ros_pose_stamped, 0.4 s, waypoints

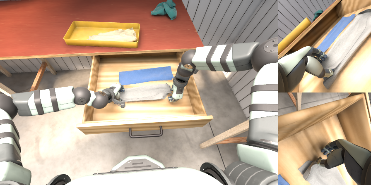R 489 -214 748, 48 18 -86, -86 -7 -50, 25, tips 13 20 105, 18 57 106, 3 58 105, -11 58 102. L 501 64 746, 11 -23 -97, -97 20 -16, 40, tips 13 -13 104, 18 -66 105, 3 -66 106, -11 -66 102. Base. Head -4 58. Camera 124 -5 1369, 53 -4 -85, -7 -100 0
right_pose: {position: {x: 0.4887, y: -0.2137, z: 0.7483}, orientation: {x: -0.719, y: 0.642, z: -0.125, w: 0.235}}
right_gripper: {position: 0.0246}
right_thumb: {thumb_x: 0.0127, thumb_y: 0.0203, thumb_z: 0.1045}
right_index: {index_x: 0.0178, index_y: 0.0573, index_z: 0.1057}
right_middle: {middle_x: 0.0033, middle_y: 0.0576, middle_z: 0.1052}
right_ring: {ring_x: -0.0107, ring_y: 0.0580, ring_z: 0.1022}
left_pose: {position: {x: 0.5013, y: 0.0636, z: 0.7465}, orientation: {x: 0.621, y: -0.773, z: 0.127, w: 0.030}}
left_gripper: {position: 0.0404}
left_thumb: {thumb_x: 0.0127, thumb_y: -0.0127, thumb_z: 0.1044}
left_index: {index_x: 0.0176, index_y: -0.0658, index_z: 0.1051}
left_middle: {middle_x: 0.0033, middle_y: -0.0656, middle_z: 0.1055}
left_ring: {ring_x: -0.0107, ring_y: -0.0657, ring_z: 0.1021}
base: {forward: 0.0000, left: 0.0000, turn_left: 0.000}
head: {pan: -0.071, tilt: 1.011}

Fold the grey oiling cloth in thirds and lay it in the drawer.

right_pose: {position: {x: 0.4879, y: -0.2148, z: 0.7495}, orientation: {x: -0.719, y: 0.642, z: -0.125, w: 0.235}}
right_gripper: {position: 0.0240}
right_thumb: {thumb_x: 0.0124, thumb_y: 0.0209, thumb_z: 0.1045}
right_index: {index_x: 0.0186, index_y: 0.0578, index_z: 0.1056}
right_middle: {middle_x: 0.0035, middle_y: 0.0581, middle_z: 0.1051}
right_ring: {ring_x: -0.0105, ring_y: 0.0582, ring_z: 0.1020}
left_pose: {position: {x: 0.4989, y: 0.0637, z: 0.7465}, orientation: {x: 0.622, y: -0.773, z: 0.122, w: 0.030}}
left_gripper: {position: 0.0394}
left_thumb: {thumb_x: 0.0127, thumb_y: -0.0137, thumb_z: 0.1045}
left_index: {index_x: 0.0174, index_y: -0.0661, index_z: 0.1048}
left_middle: {middle_x: 0.0033, middle_y: -0.0655, middle_z: 0.1051}
left_ring: {ring_x: -0.0107, ring_y: -0.0657, ring_z: 0.1020}
